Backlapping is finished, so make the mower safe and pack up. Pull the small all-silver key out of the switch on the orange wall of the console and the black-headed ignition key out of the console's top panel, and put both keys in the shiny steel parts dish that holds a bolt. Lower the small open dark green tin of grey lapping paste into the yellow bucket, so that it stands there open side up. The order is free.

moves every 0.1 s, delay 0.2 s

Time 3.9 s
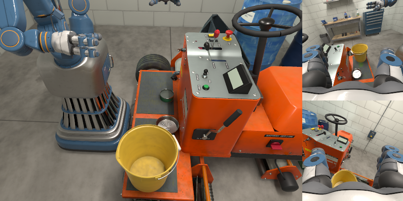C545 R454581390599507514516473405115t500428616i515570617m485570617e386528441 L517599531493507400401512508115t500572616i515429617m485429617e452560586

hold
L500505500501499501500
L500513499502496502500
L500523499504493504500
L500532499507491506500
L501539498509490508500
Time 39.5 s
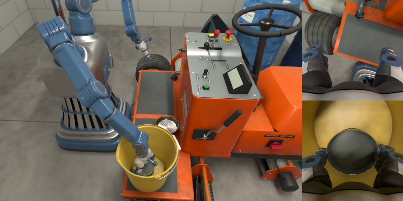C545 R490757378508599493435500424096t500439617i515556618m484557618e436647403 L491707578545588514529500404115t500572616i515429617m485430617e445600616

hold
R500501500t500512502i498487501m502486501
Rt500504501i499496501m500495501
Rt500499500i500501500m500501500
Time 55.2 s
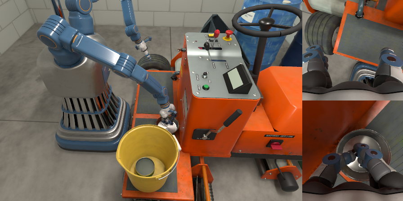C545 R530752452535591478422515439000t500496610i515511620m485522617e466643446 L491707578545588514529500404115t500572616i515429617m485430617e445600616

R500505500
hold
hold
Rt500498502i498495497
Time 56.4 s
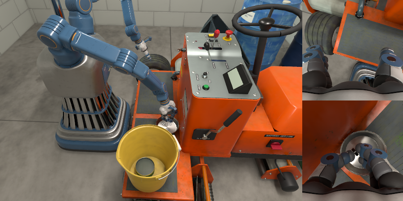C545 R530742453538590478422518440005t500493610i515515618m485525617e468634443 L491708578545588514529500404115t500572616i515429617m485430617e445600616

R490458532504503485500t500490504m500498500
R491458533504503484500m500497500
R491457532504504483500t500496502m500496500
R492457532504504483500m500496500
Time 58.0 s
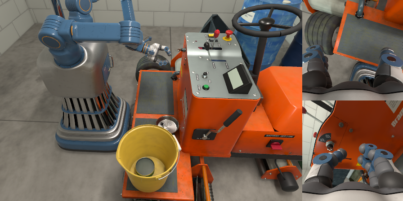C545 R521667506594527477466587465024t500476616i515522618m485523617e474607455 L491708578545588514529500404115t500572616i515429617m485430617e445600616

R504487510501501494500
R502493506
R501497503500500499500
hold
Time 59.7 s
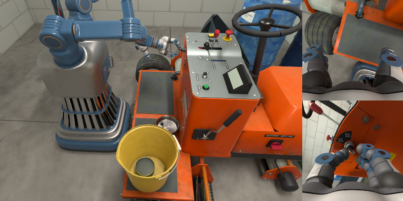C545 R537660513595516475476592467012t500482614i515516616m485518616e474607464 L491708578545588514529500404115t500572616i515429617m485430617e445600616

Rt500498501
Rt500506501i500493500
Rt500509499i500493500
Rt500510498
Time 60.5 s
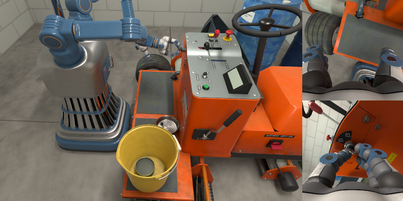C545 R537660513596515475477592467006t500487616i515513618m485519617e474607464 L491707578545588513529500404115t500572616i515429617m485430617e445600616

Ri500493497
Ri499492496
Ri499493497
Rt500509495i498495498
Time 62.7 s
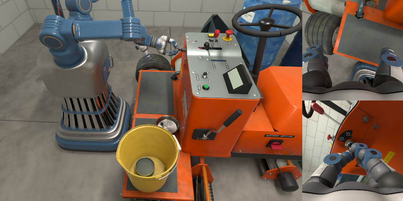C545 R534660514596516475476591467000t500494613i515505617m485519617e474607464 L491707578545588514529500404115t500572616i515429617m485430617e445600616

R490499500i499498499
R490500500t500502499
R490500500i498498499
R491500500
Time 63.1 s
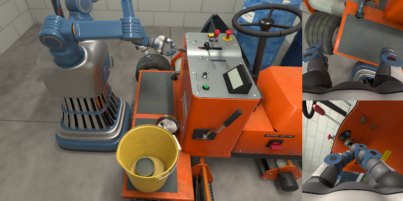C545 R530660514595516475476592467000t500495613i515505617m485519617e474606464 L491707578545588514529500404115t500572616i515429617m485430617e445600616

R492499501
R495499501
hold
hold
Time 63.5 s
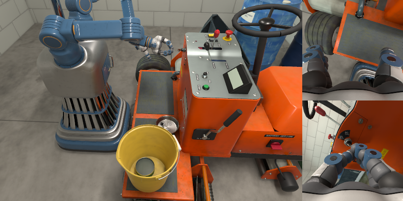C545 R526660514595516475476592467000t500495613i515506617m485519617e474606464 L491707578545588514529500404115t500572616i515429617m485430617e445600616

hold
R502500499t500484504i500511500m500498500
R504500499t500480504i500515501m500503500
R505499498t500484502i500515500
R505499498t500490500i500511500
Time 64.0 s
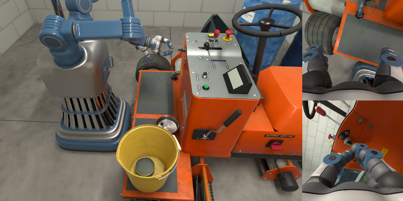C545 R527660514595516475476592467002t500490615i515509617m485519617e474607464 L491707578545588514529500404115t500572616i515429617m485430617e445600616

R505499498i500507500
R505499499
R504499499
R504500499
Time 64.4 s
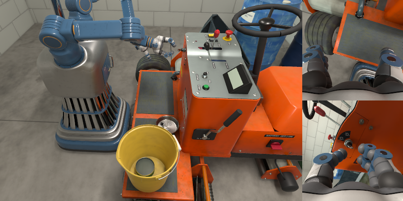C545 R529659513595516475476592467022t500477616i515521617m485522617e474606464 L491708578545588514529500404115t500572616i515429617m485430617e445600616

hold
hold
hold
R504500499t500502500i500498500m500498500
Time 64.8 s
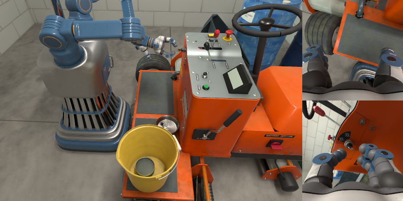C545 R530660513595516475476592467024t500476616i515522617m485522617e474606463 L491708578545588514529500404115t500572616i515429617m485430617e445600616

R509501499i500499500m500499500
R512501499t500506497i500495498m500495498
R512501500t500501500i500499500m500499500
R511501500t500504498i500496499m500496499
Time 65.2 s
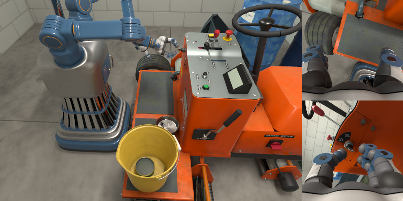C545 R533660512595516475476592467021t500477616i515522617m485521617e474606463 L491708578545588514529500404115t500572616i515429617m485430617e445600616

R509502500t500499501i500500501m500500501
R505501500t500501500i500499500m500499500
Rt500505498i500496498m500496498
Rt500499500i500500501m500500501
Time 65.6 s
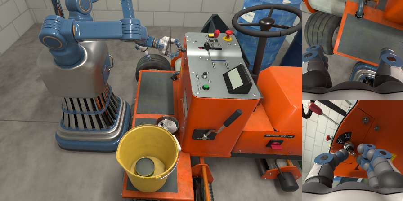C545 R538661512595516474476592467017t500480615i515519617m485519617e474607464 L491708578545588514529500404115t500572616i515429617m485430617e445600616

Rt500501499i500498499m500498499
Rt500497502i500493499m500502501
Rt500507501i500493500m500502501
Ri500493499
Rt500508500i500493499
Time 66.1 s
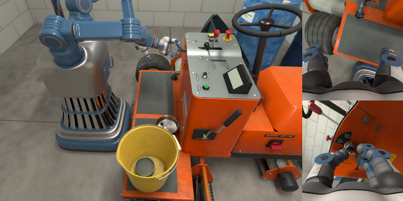C545 R538661512595516475476592467014t500481614i515517616m485517616e474607464 L491708578545588514529500404115t500572616i515429617m485430617e445600616

Rt500508499i500493498
Rt500509498i500493498
Rt500510497i500493498
Ri500494498
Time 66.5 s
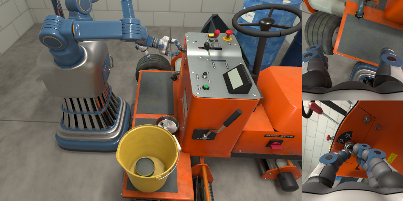C545 R537660513596515475477592467005t500486616i515509616m485519617e474607464 L491707578545588513529500404115t500572616i515429617m485430617e445600616

R501502497i499494498
Ri498494498
Ri496494497
Ri495493497
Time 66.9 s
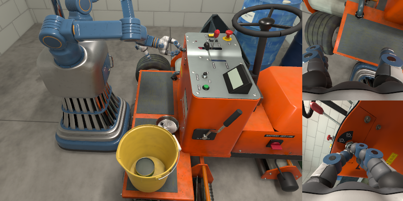C545 R537660513596515475477592467000t500490617i517505615m485519617e474607464 L490707578545588513529500404115t500572616i515429617m485430617e445600616

Ri495492496
R501502497
R501501498
R501500500
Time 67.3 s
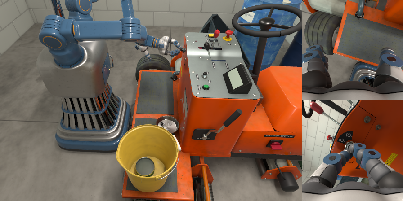C545 R537660513596515475477592467000t500489617i516503616m485519617e474607464 L490707578545588513529500404115t500572616i515429617m485430617e445600616

R500499500
hold
R498500500
hold
R497500500
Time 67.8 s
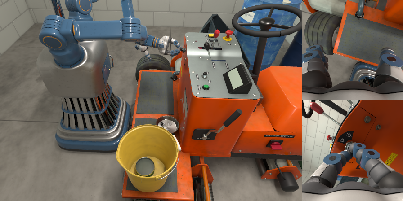C545 R537660513596515475477592467000t500490617i517503617m485519617e474607464 L491708578545588514529500404115t500572616i515429617m485430617e445600616

R496500500
R495500500
R495500500
R495500499
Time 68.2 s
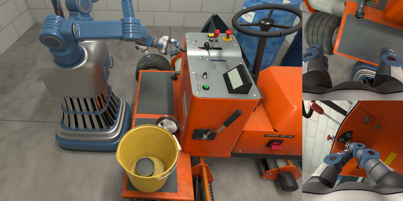C545 R536660513596516475477592467000t500491616i517503616m485519617e474607464 L491708578545588514529500404115t500572616i515429617m485430617e445600616

R493500499
R492499500
R493500499
R491500499
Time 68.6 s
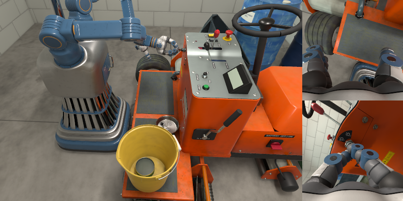C545 R534660513596516475476592467000t500493615i515499614m485519617e474607464 L491707578545588513529500404115t500572616i515429617m485430617e445600616

R489499499t500504498i496497498
R490499500
R490499501
R491500501
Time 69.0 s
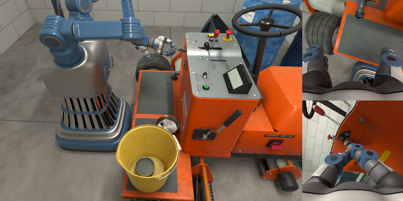C545 R530660513595516475476592467000t500493615i516499614m485519617e474607464 L491707578545588514529500404115t500572616i515429617m485430617e445600616

R492500501
R495499500
hold
hold
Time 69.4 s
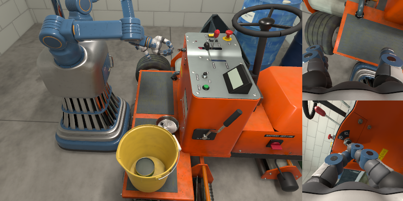C545 R526660513595516475476592467000t500493615i517499614m485519617e474607464 L491708578545588514529500404115t500572616i515429617m485430617e445600616

R500500500
Rt500496500i497506503m500494500
R500500500498499500500t500486501i499520504m500499500
R501500500495498500500t500485501i499523503m500503500
R501499500491498500500
R501499500487497500500t500493500m500504500
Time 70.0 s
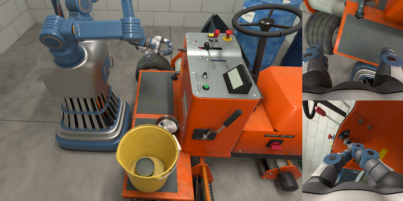C545 R526660513596515475476591466000t500489616i517502615m485517618e474607464 L491708578545588514529500404115t500572616i515429617m485430617e445600616

R501500499485496501500i499506501
R501500499484495501500
R501499499483495501500
R502499499483495500500
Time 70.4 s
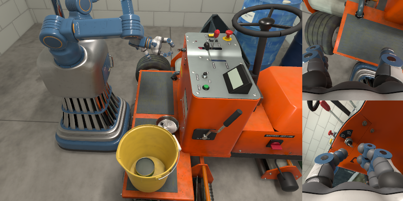C545 R527660513597512477478583450020t500478616i516520617m485521618e474604466 L491708578545588514529500404115t500572616i515429617m485430617e445600616

R502500499483495500500
R501500499483496501500
R501500499483496501500
R502499499483495501500
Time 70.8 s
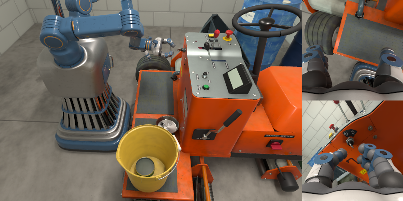C545 R528660513598507482482567428021t500477616i515521618m485522618e474601468 L491708578545588514529500404115t500572616i515429617m485430617e445600616

R502499499483495501500
R501500499483495500500
R501500499483495500500
R502499499483496501500
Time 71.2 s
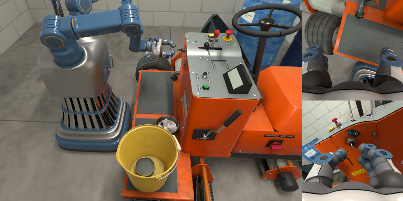C545 R528660512599505488487546412022t500477616i515521618m485522618e473597471 L491707578545588514529500404115t500572616i515429617m485430617e445600616

R502499499483496501500
R502500499483495501500
R501499499485496500500
R501499499488497500500
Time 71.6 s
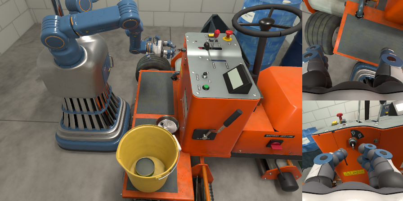C545 R529660512600504493493521403022t500477616i515521618m485522618e472593473 L491707578545588514529500404115t500572616i515429617m485430617e445600616

R501500499492498501500
R500500500495498501500
R500500500497499500500
hold
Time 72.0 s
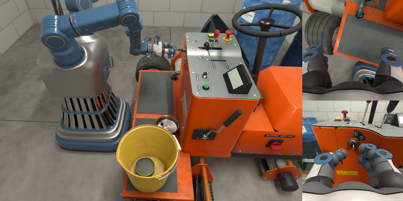C545 R530660511600504498498503400022t500477616i515521618m485522618e471590475 L491708578545588514529500404115t500572616i515429617m485430617e445600616

hold
hold
R504499500
R509500500
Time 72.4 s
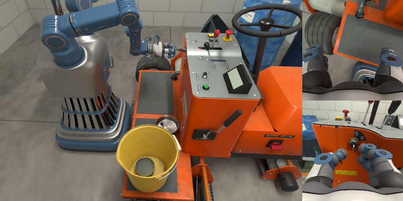C545 R530660511600504499499500400022t500477616i515521618m485522618e471590475 L491708578545588514529500404115t500572616i515429617m485430617e445600616

R512500499
R513500499
R512500500
R509500501
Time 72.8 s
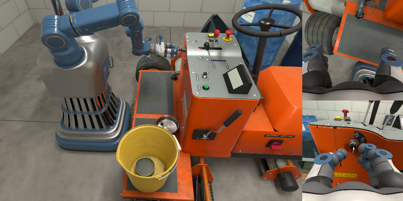C545 R534660511600504499499500400022t500477616i515521618m485522618e471591474 L491708578545588514529500404115t500572616i515429617m485430617e445600616

R505499500
hold
hold
hold
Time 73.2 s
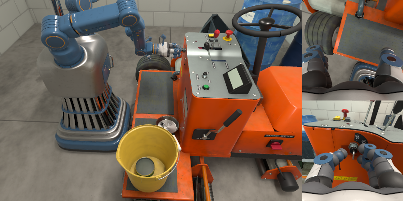C545 R538660511600503499499500400022t500477616i515521618m485522618e472591474 L491708578545588514529500404115t500572616i515429617m485430617e445600616

Rt500509500i500493500m500493500
Rt500510499
Rt500510498m500493500
Rt500512495i500493499m500493499
Ri500493499m500493499
Ri500493499m500493499
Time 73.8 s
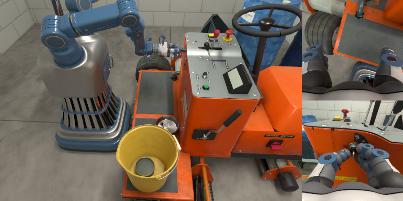C545 R538660511600504499499500400008t500485616i515516618m485516618e472591474 L491708578545588514529500404115t500572616i515429617m485430617e445600616

Rt500508496i500493499m500493499
Rt500510494i500493498m500493498
Rt500512492
Rt500513490i499494498m501493498
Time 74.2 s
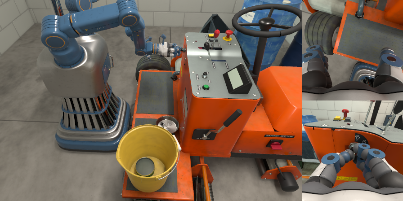C545 R538660511600504499499500400000t500492613i515510618m485511618e472591474 L491708578545588514529500404115t500572616i515429617m485430617e445600616

R499500498t500513489i497494498m503494498
Rt500513489i495494498m506494498
Rt500512488i494494497m508494497
R499500497
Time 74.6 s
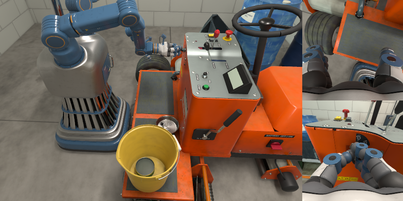C545 R538660512600504499499500400000t500495612i517506617m482509619e472591474 L491708579545588513529500404115t500572616i515429617m485430617e445600616

R498500498
R497500498
R496500498t500496502
R494500498t500494503
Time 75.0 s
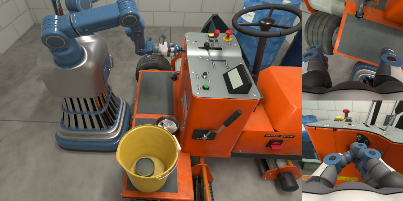C545 R538660512600504499499500400000t500497610i517505617m483509619e472591475 L491708579545588513529500404115t500572616i515429617m485430617e445600616

R493500499t500493504
R494500500i494497498
R494500501t500500501m505493496
Rt500506498i494499499m502492496
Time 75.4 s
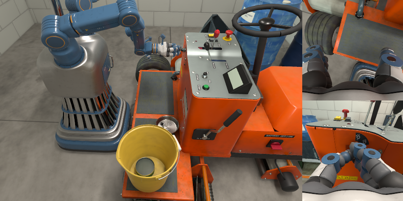C545 R536660512600503499498500400000t500491613i517503617m484509619e472591475 L491707578545588514529500404115t500572616i515429617m485430617e445600616

hold
Rt500506496i495499499
Rt500508494i496497498
Rt500505496i498497499m502493497
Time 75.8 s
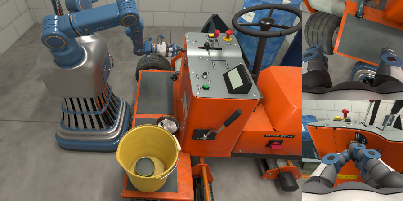C545 R535660512600503498498500400000t500491615i516503616m486510620e472591475 L491707578545588514529500404115t500572616i515429617m485430617e445600616

Rt500501500i499499500m501497499
Rt500498501i500502499m500500498
Rt500497501i500503497m500500496
Rt500497501i499506500m500504498
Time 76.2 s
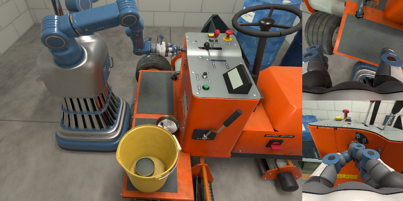C545 R535660512600504499499500400000t500492613i516502616m485511621e472591475 L491707578545588514529500404115t500572616i515429617m485430617e445600616

Rt500496501i499506500m501504498
Rt500493501i499510502m501508499
Rt500491501i498515503m500507499
Ri498515503
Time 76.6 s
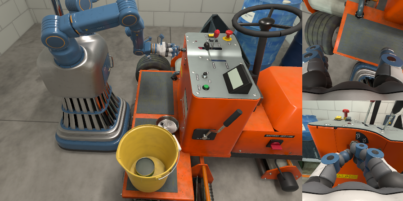C545 R535660512600504499499500400000t500489615i517505614m485513618e472591475 L491707578545588514529500404115t500572616i515429617m485430617e445600616

Rm499503500
Ri500504501
R501500500i500500501
R502500500t500499500
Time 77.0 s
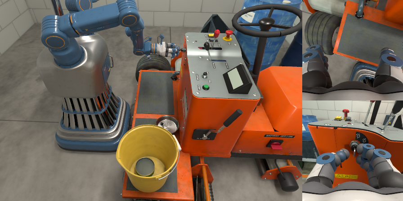C545 R535660512600504499499500400015t500481616i515519617m485519617e472591475 L491708578545588514529500404115t500572616i515429617m485430617e445600616

R503500499
R505499499
R506499499
R505500499
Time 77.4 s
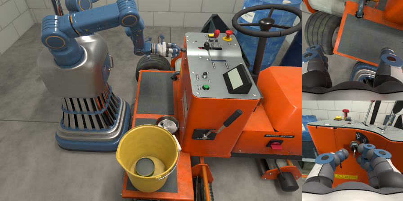C545 R536660512600504499499500400017t500480616i515519618m485519617e472591475 L491708578545588514529500404115t500572616i515429617m485430617e445600616

hold
hold
hold
Rt500509499i500493500m500493500
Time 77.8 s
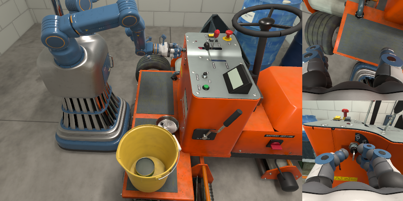C545 R538660511600504499499500400017t500480616i515519618m485519617e472592474 L491708578545588514529500404115t500572616i515429617m485430617e445600616

Rt500510498
Rt500511497i500493499
Rt500511495i500493499m500493499
Ri500493499m500493499
Rt500508496i500493499m500493499
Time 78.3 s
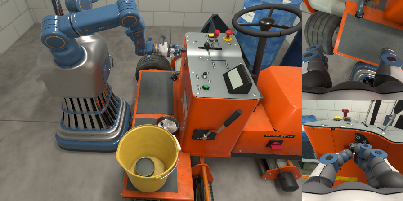C545 R538660511600504499499500400001t500489614i515513618m485513617e472592474 L491708578545588514529500404115t500572616i515429617m485430617e445600616

Rt500510493m500493498
Rt500512491i499493498
R500500499t500513490i497494498m503494498
Rt500513489i495494498m505494498
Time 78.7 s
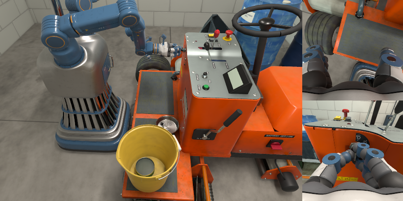C545 R538660512600504499499500400000t500494612i517509618m483508618e472592474 L491708578545588513529500404115t500572616i515429617m485430617e445600616

Rt500513488i493494497m507494497
Rt500512487i491494497m508494497
hold
R498500496
R497500496t500499500i496492495
Ri495491495
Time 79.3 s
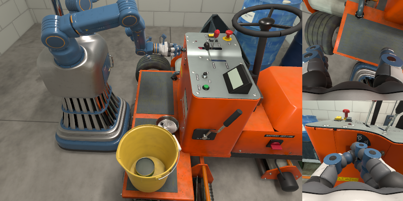C545 R538660512600503499499500400000t500497610i517507619m483508618e472592475 L491708579545588513529500404115t500572616i515429617m485430617e445600616

R497500497t500499500i493492496
Rt500502499i493494497
Rt500506497
Rt500509495
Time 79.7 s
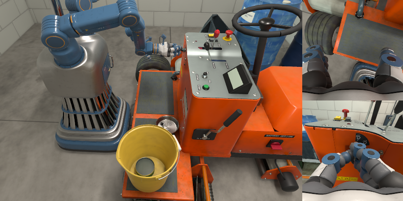C545 R538660512600503499499500400000t500493612i517504618m483507618e472592474 L491708578545588514529500404115t500572616i515429617m485430617e445600616

R498500500
R496500499
Rt500504496
Rt500505494
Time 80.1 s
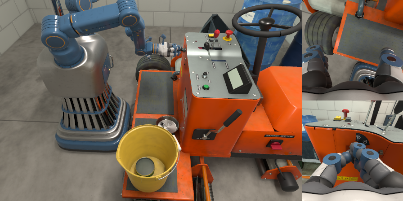C545 R537660512600503499499500400000t500494612i517504618m483507618e472592474 L491708578545588513529500404115t500572616i515429617m485430617e445600616

hold
hold
R497500500
R496500500
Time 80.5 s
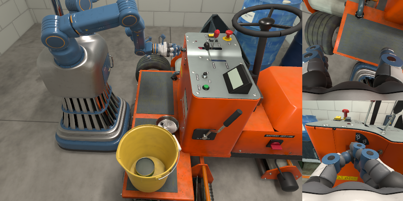C545 R537660512600503499499500400000t500493611i517504617m483507618e472591474 L491708578545588514529500404115t500572616i515429617m485430617e445600616

R496500500
R496499500
hold
hold
